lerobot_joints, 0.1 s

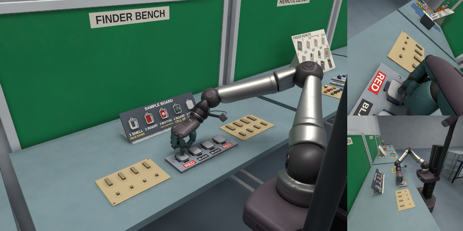R joints 55 61 83 110 -19 43 -66, 441 161 35, 0 21 -98, -1 98 21, 0, tips 20 43 81, 18 44 123, 6 44 74, -10 40 66, -22 38 60. Torso joints 524. Base. Camera -222 682 625, 72 -53 -46, -60 -80 -1
{"j1.pos": 54.7, "j2.pos": 61.5, "j3.pos": 82.7, "j4.pos": 109.7, "j5.pos": -18.7, "j6.pos": 43.1, "j7.pos": -66.3, "grip.pos": 0, "thumb_x.pos": 20.4, "thumb_y.pos": 43.2, "thumb_z.pos": 80.5, "index_x.pos": 17.9, "index_y.pos": 44.4, "index_z.pos": 123.2, "middle_x.pos": 6.1, "middle_y.pos": 43.7, "middle_z.pos": 74.3, "ring_x.pos": -9.7, "ring_y.pos": 40.0, "ring_z.pos": 66.0, "little_x.pos": -22.2, "little_y.pos": 38.4, "little_z.pos": 60.1, "t1.pos": 523.9, "forward.pos": 0.0, "left.pos": 0.0, "turn_left.pos": 0.0}

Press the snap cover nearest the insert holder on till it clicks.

{"j1.pos": 54.3, "j2.pos": 62.1, "j3.pos": 81.6, "j4.pos": 110.1, "j5.pos": -19.4, "j6.pos": 42.3, "j7.pos": -66.8, "grip.pos": 0, "thumb_x.pos": 20.5, "thumb_y.pos": 43.7, "thumb_z.pos": 79.8, "index_x.pos": 17.0, "index_y.pos": 47.9, "index_z.pos": 124.9, "middle_x.pos": 5.8, "middle_y.pos": 43.6, "middle_z.pos": 73.9, "ring_x.pos": -9.9, "ring_y.pos": 40.4, "ring_z.pos": 66.6, "little_x.pos": -22.7, "little_y.pos": 38.2, "little_z.pos": 60.6, "t1.pos": 523.3, "forward.pos": 0.0, "left.pos": 0.0, "turn_left.pos": 0.0}
